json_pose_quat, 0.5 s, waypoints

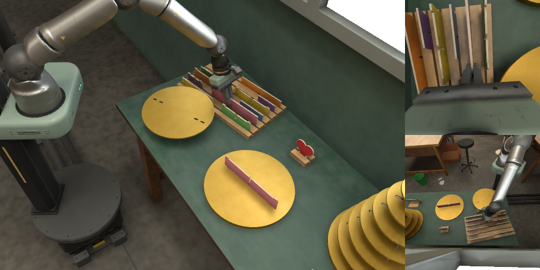R 702 90 60, 23 -25 -94, -74 -68 0, 4. Base. Camera 563 -940 1054, 2 65 -76, 100 -3 0
{"arm": {"position": [0.702, 0.090, 0.060], "rotation": [0.070, 0.901, -0.396, 0.160], "gripper": 0.004}, "base": [0.000, 0.000, 0.000]}

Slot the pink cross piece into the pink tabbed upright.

{"arm": {"position": [0.703, 0.012, 0.136], "rotation": [0.040, 0.960, -0.220, 0.168], "gripper": 0.000}}
